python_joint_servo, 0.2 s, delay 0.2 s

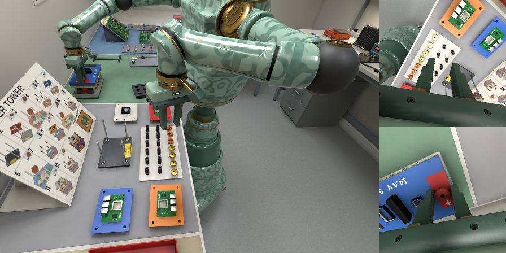R joints 86 22 -108 59 -108 82 -147, 568 -193 967, 0 -1 -100, 32 95 -1, 29. L joints 40 95 -36 133 127 -106 -6, 292 391 1125, 0 -1 -100, 98 19 0, 28. Torso joints 440. Base. Camera 407 806 1488, -29 -70 -65, -95 31 9
right.servo_j([1.508, 0.383, -1.890, 1.035, -1.892, 1.429, -2.566])
right.gripper.move(0.029)
left.servo_j([0.694, 1.660, -0.632, 2.318, 2.221, -1.849, -0.099])
left.gripper.move(0.028)
torso.move(0.440)
base.move(0.000, 0.000, 0.000)

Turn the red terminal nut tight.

right.servo_j([1.506, 0.380, -1.890, 1.027, -1.890, 1.430, -2.572])
right.gripper.move(0.017)
left.servo_j([0.694, 1.659, -0.632, 2.317, 2.221, -1.850, -0.098])
